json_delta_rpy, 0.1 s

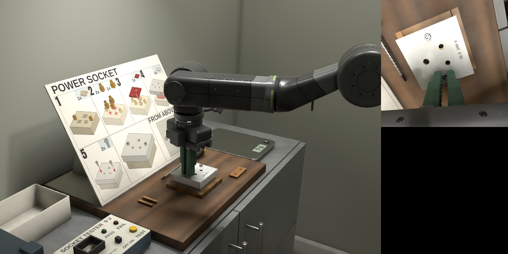R 658 308 80, 0 0 -100, -100 -5 0, 7. Camera -58 892 550, 72 -59 -36, -63 -78 1

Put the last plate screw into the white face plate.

{"arm": {"rotation": {"roll": 0.0, "pitch": 0.0, "yaw": -11.7}, "grip": 0.00}}
